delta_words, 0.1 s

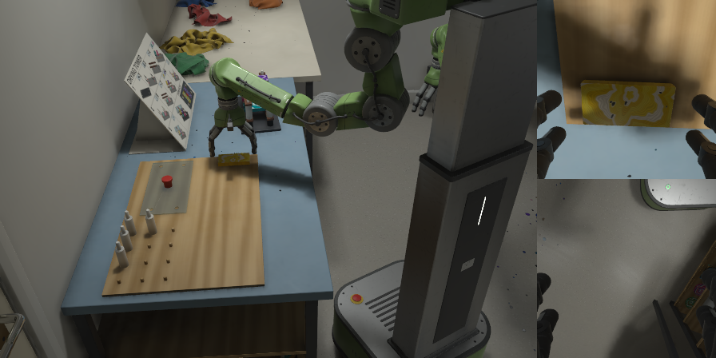R 557 864 1614, 0 100 0, -88 0 -47, 126, tips 18 -74 147, 18 74 147, -18 74 147, -18 -74 147. L -148 831 1322, 0 100 0, -100 0 -6, 113, tips 18 65 146, 18 -65 146, -18 -65 147, -18 65 146. Base. Camera 887, -3 58 81, 100 5 0

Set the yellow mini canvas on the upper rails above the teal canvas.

R right 0 L down 21 tipaway 0 open 1i500500500m500500500r500500500 B500500500
